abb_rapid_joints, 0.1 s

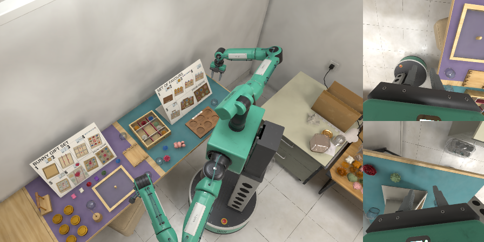R joints 68 102 -86 106 -77 72 89, 364 -592 94, -1 22 -98, -100 -2 1, 50. L joints 95 95 -95 133 90 -91 102, 356 439 178, -1 0 -100, 90 -44 -1, 35. Torso joints 648. Base. Camera -29 740 1630, 25 -48 -84, -90 -44 -2
T_ROB_R: MoveAbsJ [68.0,101.7,-85.9,106.1,-77.1,72.1,89.0], vmax, fine, tool0;
T_ROB_R: g_MoveTo 50.2;
T_ROB_L: MoveAbsJ [95.4,95.4,-95.3,133.2,89.9,-90.9,102.1], vmax, fine, tool0;
T_ROB_L: g_MoveTo 35.1;
Set_torso [647.5];
Set_base [0.0,0.0,0.0];

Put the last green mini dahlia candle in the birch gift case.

T_ROB_R: MoveAbsJ [67.1,93.8,-84.5,96.8,-77.6,72.7,87.8], vmax, fine, tool0;
T_ROB_L: MoveAbsJ [95.4,95.4,-95.2,133.3,89.9,-90.9,102.1], vmax, fine, tool0;
